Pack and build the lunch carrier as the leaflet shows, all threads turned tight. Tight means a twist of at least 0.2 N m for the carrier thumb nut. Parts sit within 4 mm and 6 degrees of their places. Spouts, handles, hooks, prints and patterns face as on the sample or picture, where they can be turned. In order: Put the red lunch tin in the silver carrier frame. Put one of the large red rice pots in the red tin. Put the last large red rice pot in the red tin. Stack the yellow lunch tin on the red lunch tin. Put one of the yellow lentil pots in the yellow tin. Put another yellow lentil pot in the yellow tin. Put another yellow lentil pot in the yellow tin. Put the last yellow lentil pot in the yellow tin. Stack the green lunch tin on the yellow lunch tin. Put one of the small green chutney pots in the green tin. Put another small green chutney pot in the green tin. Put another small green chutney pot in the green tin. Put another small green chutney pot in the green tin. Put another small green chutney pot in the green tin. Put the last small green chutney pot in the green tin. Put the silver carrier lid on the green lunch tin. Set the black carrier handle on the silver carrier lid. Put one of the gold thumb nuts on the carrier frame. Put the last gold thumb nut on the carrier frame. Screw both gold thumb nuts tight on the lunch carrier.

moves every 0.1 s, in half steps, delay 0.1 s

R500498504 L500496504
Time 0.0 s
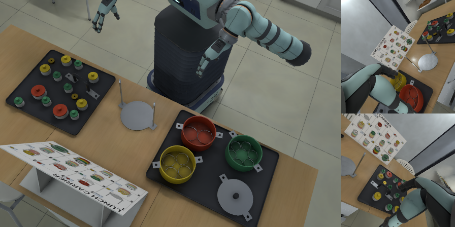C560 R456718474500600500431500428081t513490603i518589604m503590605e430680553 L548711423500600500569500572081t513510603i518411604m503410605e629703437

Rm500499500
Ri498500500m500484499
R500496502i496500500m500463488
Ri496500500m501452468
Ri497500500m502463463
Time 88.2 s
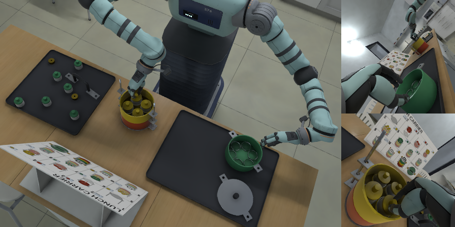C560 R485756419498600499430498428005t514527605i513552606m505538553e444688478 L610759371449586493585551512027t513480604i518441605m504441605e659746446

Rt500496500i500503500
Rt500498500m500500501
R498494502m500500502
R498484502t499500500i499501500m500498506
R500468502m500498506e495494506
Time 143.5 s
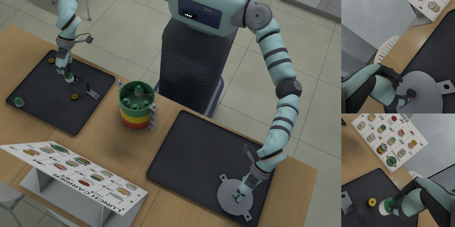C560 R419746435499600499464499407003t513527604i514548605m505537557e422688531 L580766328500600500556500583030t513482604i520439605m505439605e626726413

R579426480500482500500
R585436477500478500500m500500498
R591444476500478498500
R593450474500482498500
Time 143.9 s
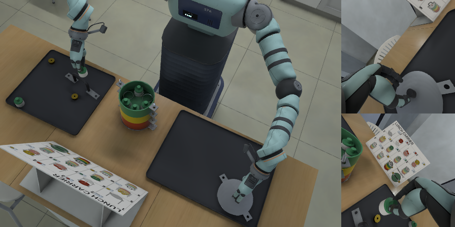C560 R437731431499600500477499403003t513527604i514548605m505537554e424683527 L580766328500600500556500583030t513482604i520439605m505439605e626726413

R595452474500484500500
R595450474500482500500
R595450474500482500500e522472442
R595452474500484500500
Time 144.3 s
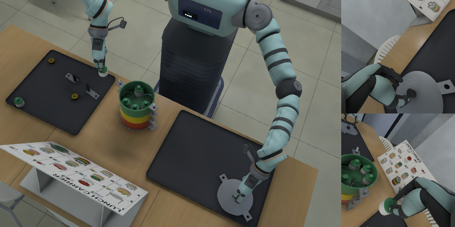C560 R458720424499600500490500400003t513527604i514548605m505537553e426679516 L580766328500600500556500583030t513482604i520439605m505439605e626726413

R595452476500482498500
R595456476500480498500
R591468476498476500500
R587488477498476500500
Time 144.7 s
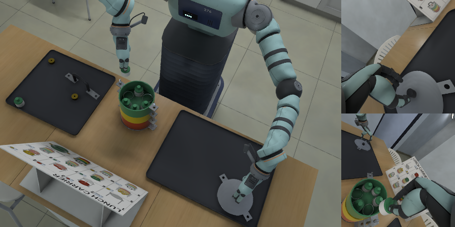C560 R479711418499600500505500400003t513527604i514548605m505537553e433672504 L580766328500600500556500583030t513482604i520439605m505439605e626726412

R577520480498484498500
R564550483
R541570490 L500496504
R521574496500500500500
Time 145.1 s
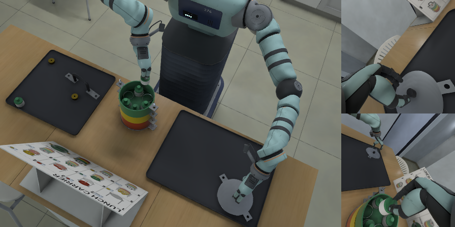C560 R495718414500600500514500401003t513527604i514548605m505537553e439673492 L580766327500600500556500583030t513482604i520439605m505439605e626726412

R508556501
R502534502
R500516504
hold
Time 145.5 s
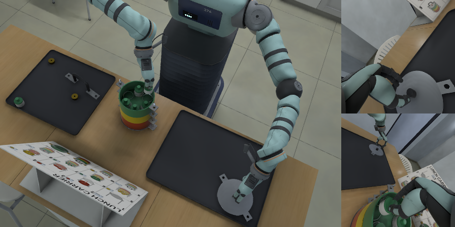C560 R497730413499600500514500401003t513527604i514548605m505537553e439678488 L580766328500600500556500583030t513482604i520439605m505439605e626726413

hold
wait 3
R498496504
hold
hold
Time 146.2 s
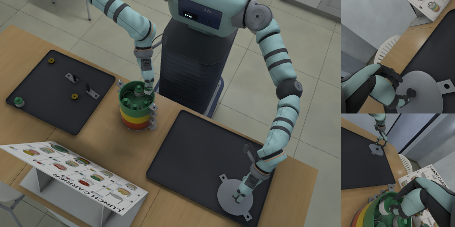C560 R497730413499600500514500401003t513527604i514548605m505537553e439679488 L580766328500600500556500583030t513482604i520439605m505439605e626726413

hold
R498508504496500500500
R498520504494500499500
R498534504
R500542504
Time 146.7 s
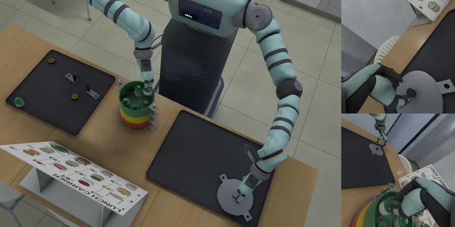C560 R496732413500600498514498401003t513527604i514548605m505537553e438680488 L580766328500600500556500583030t513482604i520439605m505439605e626726413

R500538502
R500528502
R500520504
R500514504t502509497i501491497m500501499
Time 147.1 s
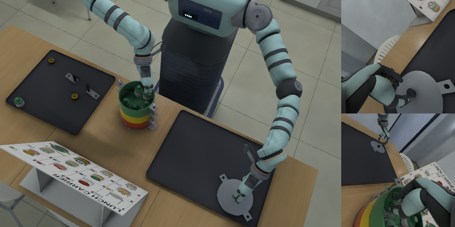C560 R496741413500600498514498401003t513527604i514548605m505537553e437684487 L580766328500600500556500583030t513482604i520439605m505439605e626726413

R500508502t500503499i500497499m500501500
R500502502t500499500i500501500m500499500
Rt500499500i500501500m500499501
R500496502t500498500i500502500
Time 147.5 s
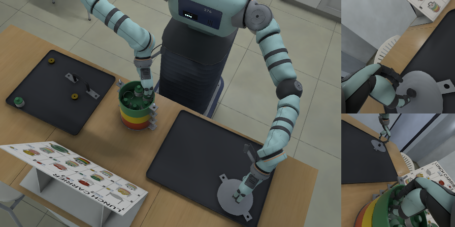C560 R496743413500600497514497401005t513526604i513550606m505537553e437686486 L580766328500600500556500583030t513482604i520439605m505439605e626726413

R500486502t500498500i500502500
R498472504t500497500i500503500
R490450503t500498500
R479432504t500501500i499503500m500499503
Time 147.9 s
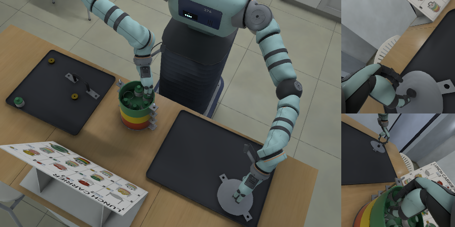C560 R496739413500600497514498401008t513523604i513552606m505537554e437684487 L580766328500600500556500583030t513482604i520439605m505439605e626726413

R461432506t500501500m500500506
R447442506498502500500t500499500i499503500m500500505
R445462506498512498500t500495500i500506500m500500503
R451480505498522496500m500500502
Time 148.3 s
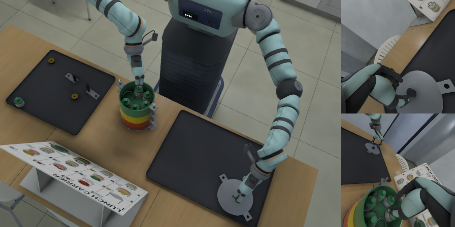C560 R487726414500600496512496401010t513523604i512555606m505536559e435679494 L580766328500600500556500583030t513482604i520439605m505439605e626726413

R449494505497528494500m500500502
R441500506495532493500
R423506508495532493500m500500502
R407512508497530494500e480510540
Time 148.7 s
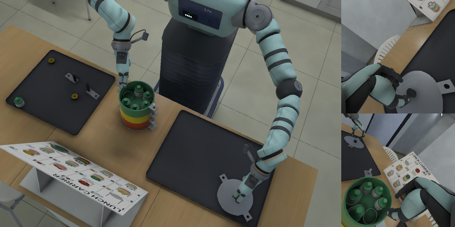C560 R475726414504600493490494401016t513519604i513560606m505536561e431679500 L580766328500600500556500583030t513482604i520439605m505439605e626727413

R398514509497532494500
R398514509495534493500
R398516509495532491500
R397514507495532491500
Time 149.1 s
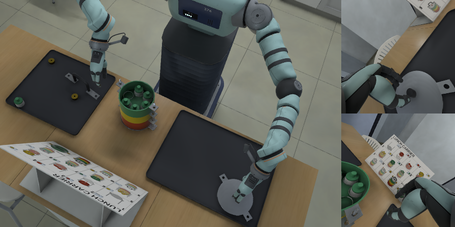C560 R453729416508599489466492406017t512519604i513560606m505536562e427682510 L580766328500600500556500583030t513482604i520439605m505439605e626726413

R399514507495532493500
R398514509497532494500
R400514509497532494500
R401514507495532493500
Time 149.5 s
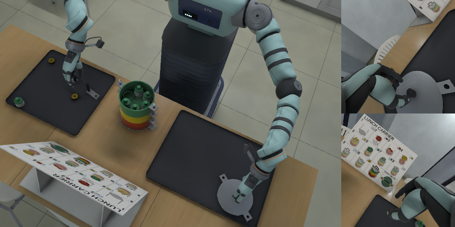C560 R430733417511598484444493417017t512519604i513560606m505536562e424686517 L580766328500600500556500583030t513482604i520439605m505439605e626726413

R399514507495532493500
R398514509495534493500
R398514509497534494500
R401512507497532494500
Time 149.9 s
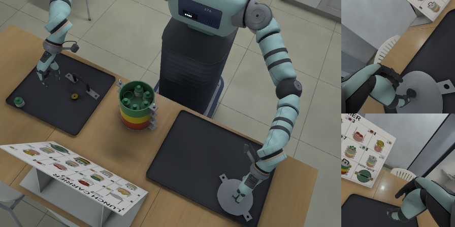C560 R407737418512597477425494434017t512519604i513560606m505536562e423689519 L580766328500600500556500583030t513482604i520439605m505439605e626726413

R403512506494532495500
R405514506494532495500e503514468
R419512507495532493500
R437512505495530493500
